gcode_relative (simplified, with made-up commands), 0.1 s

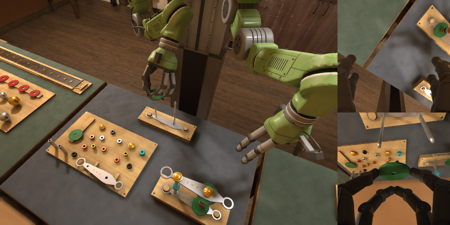R 376 5 1083, 58 -6 -81, 9 100 -1, 50, tips 18 -31 147, 18 34 146, -18 6 146, -18 -5 146. L 421 394 1081, 0 0 -100, 59 -81 0, 126, tips 18 74 147, 18 -74 147, -18 -74 147, -18 74 147. Base. Camera 768 258 1540, -57 -28 -77, -45 89 1

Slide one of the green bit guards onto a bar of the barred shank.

T1 G91 G1 X-6.8 Y15.8 Z-1.4 A-0.1 B-0.1 C1.4 S35.3
T2 G91 G1 X-0.1 Y0.4 Z-0.1
